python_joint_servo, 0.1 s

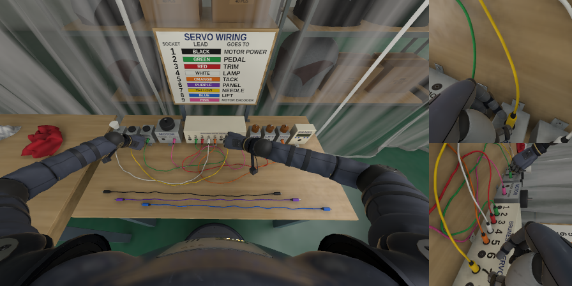R joints 47 44 -80 103 20 -25 -14, 554 -81 107, 70 -2 -71, 8 100 6, 11, tips 15 28 124, 15 65 126, 6 44 74, -10 40 66, -22 39 59. L joints 43 58 -69 79 48 -34 -87, 604 451 52, 72 51 -46, 0 67 74, 3, tips 16 -34 124, 17 -59 125, 7 -45 63, -10 -43 56, -22 -42 51. Torso joints 797. Base. Head 0 54. Camera 125 0 698, 58 0 -81, 0 -100 0
right.servo_j([0.828, 0.762, -1.404, 1.806, 0.347, -0.443, -0.241])
right.gripper.move(0.011)
right.move_thumb(0.015, 0.028, 0.124)
right.move_index(0.015, 0.065, 0.126)
right.move_middle(0.006, 0.044, 0.074)
right.move_ring(-0.010, 0.040, 0.066)
right.move_little(-0.022, 0.039, 0.059)
left.servo_j([0.747, 1.012, -1.212, 1.378, 0.833, -0.598, -1.515])
left.gripper.move(0.003)
left.move_thumb(0.016, -0.034, 0.124)
left.move_index(0.017, -0.059, 0.125)
left.move_middle(0.007, -0.045, 0.063)
left.move_ring(-0.010, -0.043, 0.056)
left.move_little(-0.022, -0.042, 0.051)
torso.move(0.797)
base.move(0.000, 0.000, 0.000)
head.move(0.000, 0.950)

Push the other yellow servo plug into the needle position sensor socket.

right.servo_j([0.737, 0.775, -1.323, 1.863, 0.247, -0.524, -0.173])
right.gripper.move(0.012)
right.move_thumb(0.015, 0.029, 0.124)
right.move_index(0.016, 0.066, 0.126)
right.move_ring(-0.010, 0.040, 0.065)
right.move_little(-0.021, 0.039, 0.059)
left.servo_j([0.707, 1.063, -1.164, 1.526, 0.718, -0.660, -1.332])
left.gripper.move(0.009)
left.move_thumb(0.016, -0.029, 0.124)
left.move_index(0.016, -0.064, 0.125)
left.move_middle(0.007, -0.043, 0.066)
left.move_ring(-0.010, -0.041, 0.059)
left.move_little(-0.022, -0.040, 0.053)
